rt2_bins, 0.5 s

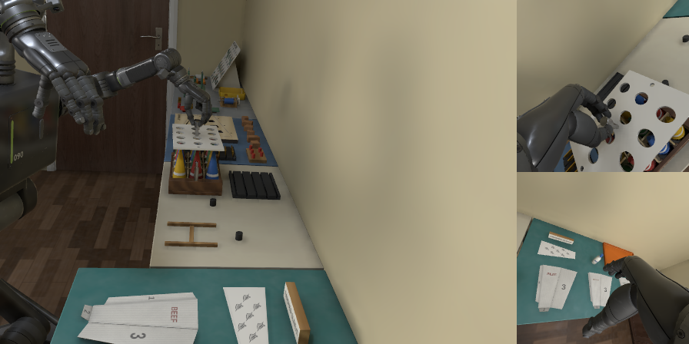R 400 -319 435, 0 0 -100, 99 -15 0, 96, tips 15 -12 123, 21 106 124, 4 106 125, -13 107 122, -28 104 102. L 392 478 211, 6 -1 -100, -100 -2 -6, 10, tips 15 -32 124, 23 -57 125, 6 -57 125, -10 -43 56, -22 -42 51. Base. Camera 819 -1018 680, -12 92 -38, 98 17 10

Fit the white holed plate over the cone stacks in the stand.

0 128 128 128 128 128 128 0 128 128 128 128 128 128 128 128 128 128 128 128 128 128 128 128 128 126 128 128 128 255 128 128 128 128 128 128 128 128 128 128 128 128 128 128 128 128 128 128
